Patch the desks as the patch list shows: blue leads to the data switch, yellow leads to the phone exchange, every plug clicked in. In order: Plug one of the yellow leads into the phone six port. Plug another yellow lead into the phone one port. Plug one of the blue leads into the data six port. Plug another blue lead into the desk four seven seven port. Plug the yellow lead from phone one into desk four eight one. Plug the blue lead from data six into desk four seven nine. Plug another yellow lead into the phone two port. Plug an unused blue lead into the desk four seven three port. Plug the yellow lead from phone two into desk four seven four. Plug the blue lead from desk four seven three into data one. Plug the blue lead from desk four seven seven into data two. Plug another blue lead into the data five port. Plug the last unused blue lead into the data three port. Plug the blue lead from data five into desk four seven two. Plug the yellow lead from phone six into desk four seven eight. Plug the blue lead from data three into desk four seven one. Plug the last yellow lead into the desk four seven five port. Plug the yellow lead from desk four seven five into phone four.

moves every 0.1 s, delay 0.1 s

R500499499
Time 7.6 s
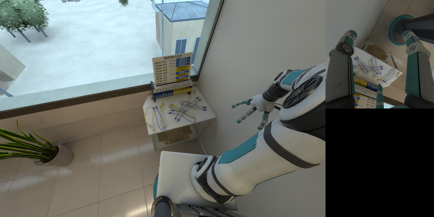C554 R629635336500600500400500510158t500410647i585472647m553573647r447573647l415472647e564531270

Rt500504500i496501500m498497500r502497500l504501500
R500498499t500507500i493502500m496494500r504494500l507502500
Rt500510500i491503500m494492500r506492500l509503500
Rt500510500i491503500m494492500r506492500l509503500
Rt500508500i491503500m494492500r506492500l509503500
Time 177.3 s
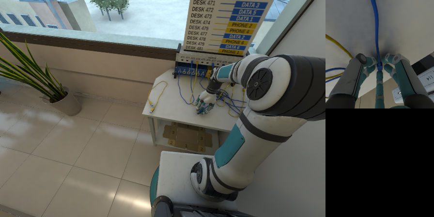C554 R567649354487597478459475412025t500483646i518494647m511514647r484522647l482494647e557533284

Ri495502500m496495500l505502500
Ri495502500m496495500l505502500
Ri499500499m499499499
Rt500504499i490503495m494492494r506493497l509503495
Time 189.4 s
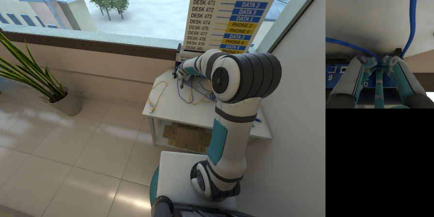C554 R543636428515573567455444570016t500485645i513496646m508508646r486517645l489493646e545539298

R500498500
R501498501
R501499501
hold
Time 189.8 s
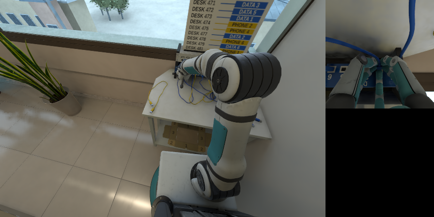C554 R543635429515573567455444570016t500485644i513496646m508508646r486517645l489494646e545539298

R501500500
hold
R501500501
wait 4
R501500499
R500500500
R500500499
R500499498
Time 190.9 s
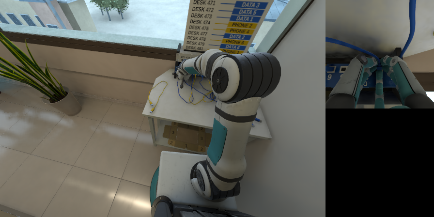C554 R543635429515572567455444570016t500485644i513496646m508508646r486517645l489493646e545540299

R501499499
R502498498
hold
R502499499
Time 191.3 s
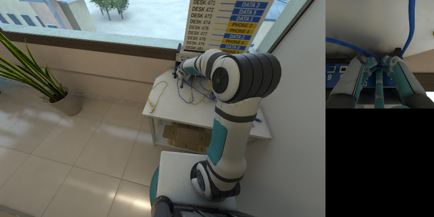C554 R543635428515573567455444570016t500485644i513496646m508508646r486517645l489494646e545539298

R502499500
R502499501
R502499502
hold
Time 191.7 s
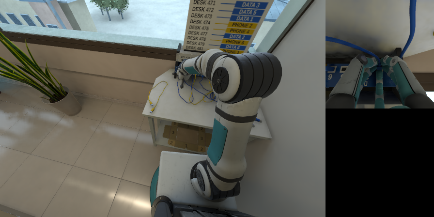C554 R543635428515573567455444570016t500485644i513496646m508508646r486517645l489494646e545539298

hold
R502498500
R502500499
hold
R501500499
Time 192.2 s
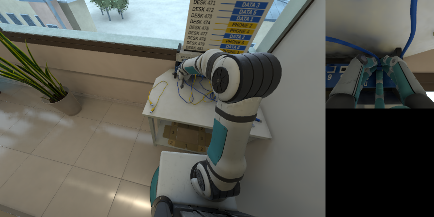C554 R543635429515573567455444570016t500485644i513496646m508508646r487517645l489494646e546539298

R500501498
hold
R501501500
R501499502
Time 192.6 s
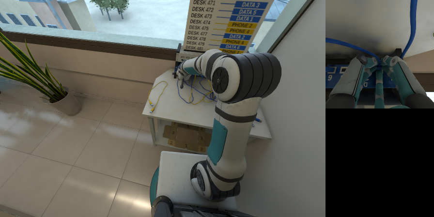C554 R543636428515573567455444570016t500485644i513496646m508508646r486517645l489494646e545539299

hold
hold
R499499501
R498499500
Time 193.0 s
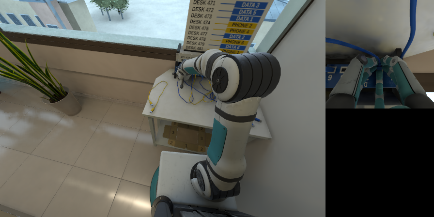C554 R543636429515573567455444570016t500485644i513496646m508508646r486517645l489494646e545540299

hold
R499498499
R499497499
hold
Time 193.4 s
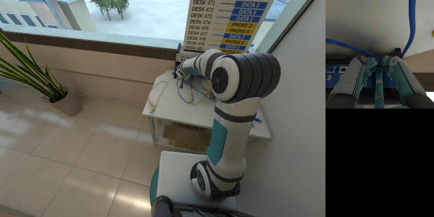C554 R542636428515573567455444570016t500485644i512496646m507508646r486517645l488494646e545539298

R501498501
hold
R501498502
hold
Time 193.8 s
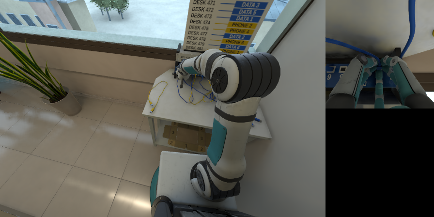C554 R542635429515573567456444570016t500485644i512496646m507508646r486517645l489493646e545540299

R501499501
hold
R501499502
hold
R502499502
hold
R501499501
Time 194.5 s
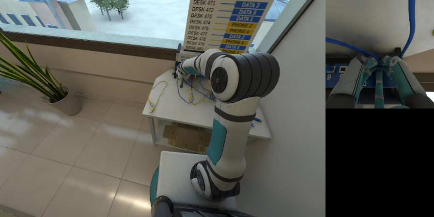C554 R543635429515573567456444570016t500485644i513496646m507508646r486517645l489493646e545540299

R501498500
hold
R502498501
R502498502
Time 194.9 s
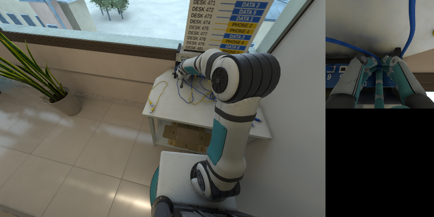C554 R543635429515573567456444570016t500485644i512496646m507508646r486517645l489493646e545540299

hold
R502498503
hold
R502498504
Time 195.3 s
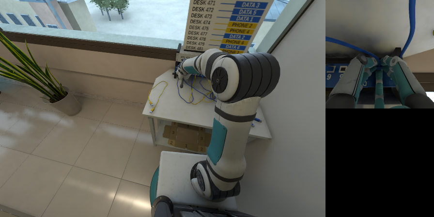C554 R543635429515573567455445570016t500485644i513496646m507508646r486517645l489493646e545540299

R502498504500500500500
R502498504
R502499504500499501500
hold
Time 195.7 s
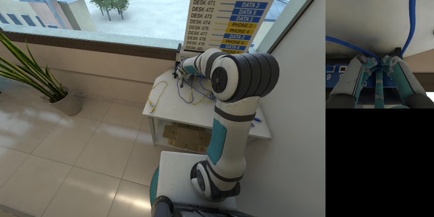C554 R543635429515573567455445571016t500485645i513496646m508508646r486516645l489493646e545540300

hold
R501499503500500500500
hold
hold
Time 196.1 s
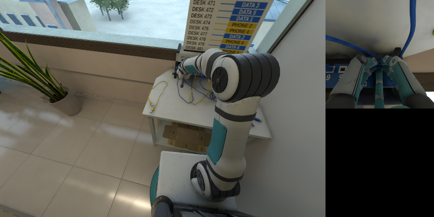C554 R543635429514573566455445570016t500485645i513496646m508508646r486517645l489493646e546540299

R501499502
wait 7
R501499501
hold
R501499502
R501499501
R501499500
R500500500
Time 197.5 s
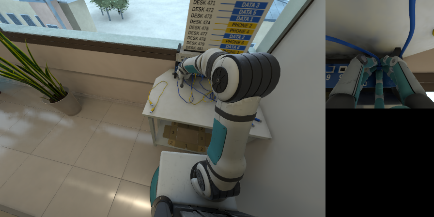C554 R543635429514574566455445570016t500485644i512496646m507508646r486517645l489493646e545540299

R500499499
R500498499
R501498499
R502498498
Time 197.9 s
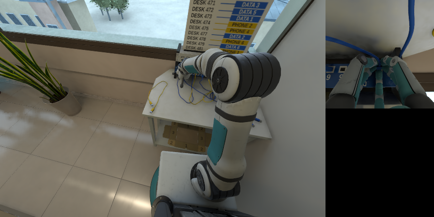C554 R543635429514574566455445570016t500485644i512496646m507509646r486517646l488493646e545540299

hold
R502499499
R502498501
R502498502
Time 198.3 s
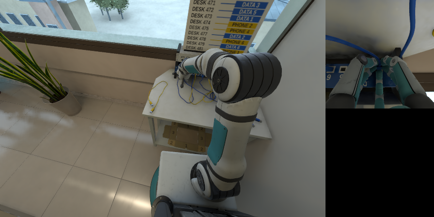C554 R543635429514574566455445570016t500485644i512496646m507508646r486517645l489494646e546539298

hold
hold
R502499500
R502499499
R501500500
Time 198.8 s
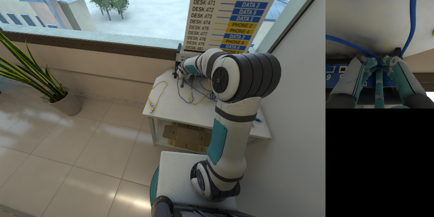C554 R543635429514574566455445570016t500485644i512496646m507508646r486517645l489494646e546540299

R501500499
R500500498
R500501500
hold
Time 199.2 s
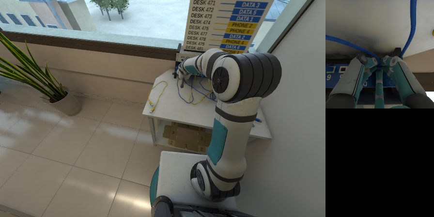C554 R543635429514573567455445570016t500485644i512496646m507509646r486517645l488494646e545540299

R501501501
hold
R501501502
hold
R501500502
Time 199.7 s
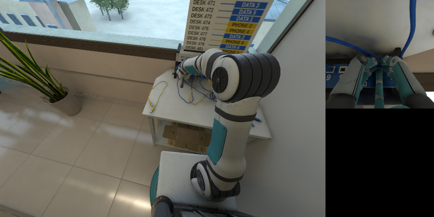C554 R543635429514573567455444570016t500485644i513496646m507508646r486517645l489493646e545540299

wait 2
R501499502
R500500501
R499500500
hold
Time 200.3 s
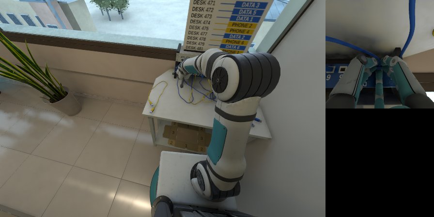C554 R543635429514573567455445570016t500485644i512496646m507508646r486517645l489493646e545540299

R499500500
R498499499
R499499500
R500498499
